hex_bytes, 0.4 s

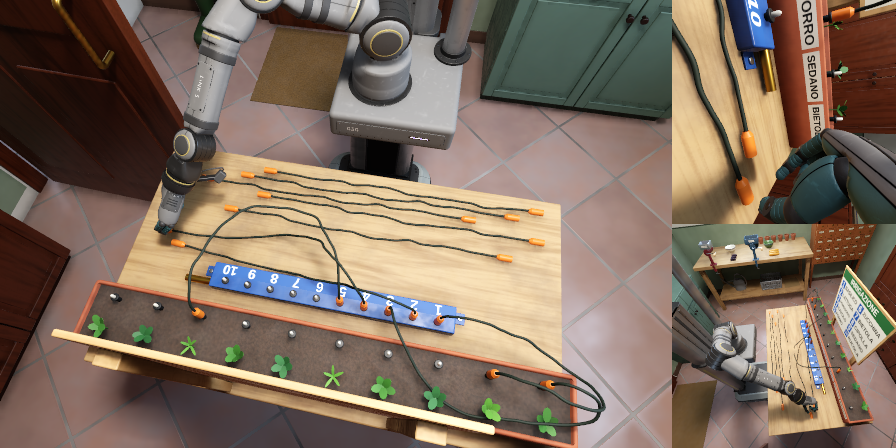R -420 837 396, -57 82 9, -16 0 -99, 12, tips 13 22 104, 13 57 105, 5 36 62. Base. Camera 892, -4 91 42, 100 4 0

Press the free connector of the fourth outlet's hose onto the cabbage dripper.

87B80B905800800800D95800800800800800800800800800800800800
